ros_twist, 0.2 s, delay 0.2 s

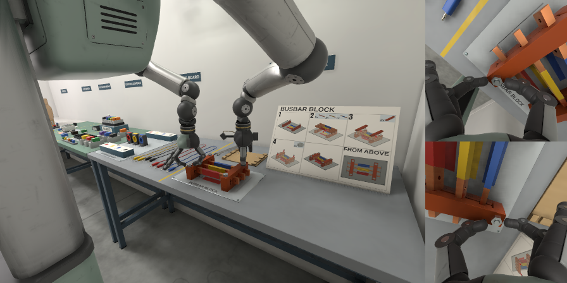R 524 -86 61, 6 3 -100, 91 41 7, 26, tips 0 -23 128, 23 101 130, 0 21 131, -23 101 131. L 381 97 60, -4 5 -100, 70 -71 -6, 26, tips 0 23 128, 23 -101 130, 0 -21 130, -23 -99 133. Base. Camera -135 -450 387, 75 60 -29, 61 -79 -7

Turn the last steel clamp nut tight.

right_twist: {linear: {x: 0.000, y: 0.000, z: 0.000}, angular: {x: 0.00, y: 0.01, z: 0.18}}
right_gripper: {position: 0.024}
right_thumb: {thumb_x: 0.000, thumb_y: 0.000, thumb_z: 0.000}
right_index: {index_x: 0.000, index_y: 0.000, index_z: 0.000}
right_middle: {middle_x: 0.000, middle_y: 0.000, middle_z: 0.000}
right_ring: {ring_x: 0.000, ring_y: 0.000, ring_z: 0.000}
left_twist: {linear: {x: 0.002, y: 0.000, z: 0.003}, angular: {x: 0.00, y: -0.03, z: 0.41}}
left_gripper: {position: 0.025}
left_thumb: {thumb_x: 0.000, thumb_y: -0.005, thumb_z: 0.004}
left_index: {index_x: 0.000, index_y: 0.000, index_z: 0.000}
left_middle: {middle_x: 0.000, middle_y: 0.000, middle_z: 0.000}
left_ring: {ring_x: 0.000, ring_y: 0.000, ring_z: 0.000}
cmd_vel: {linear: {x: 0.000, y: 0.000}, angular: {z: 0.00}}
